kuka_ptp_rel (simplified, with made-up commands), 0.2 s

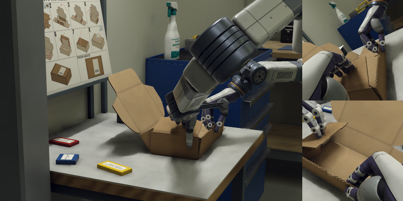R joints 2 37 -48 122 11 -51 57, 368 -46 56, -6 41 -91, 98 19 2, 0, tips 15 39 124, 20 52 126, 4 52 125, -12 49 121, -28 50 109. L joints 42 62 -88 109 -23 12 74, 396 113 83, 11 -46 -88, -37 80 -46, 76, tips 15 -2 125, 21 -92 126, 5 -93 125, -13 -92 122, -28 -94 108. Torso joints 803. Base. Camera -64 1410 477, 40 -89 -22, -91 -41 1

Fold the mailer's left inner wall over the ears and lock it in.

R: GRIP(0.2)
R: SET_thumb({thumb_x 1.1, thumb_y 0.0, thumb_z 0.0})
R: SET_ring({ring_x -0.5, ring_y 1.3, ring_z 0.3})
L: PTP_REL {A1 -3.83, A2 0.96, A3 2.06, A4 4.43, A5 1.68, A6 -9.27, A7 0.90}
L: GRIP(76.1)
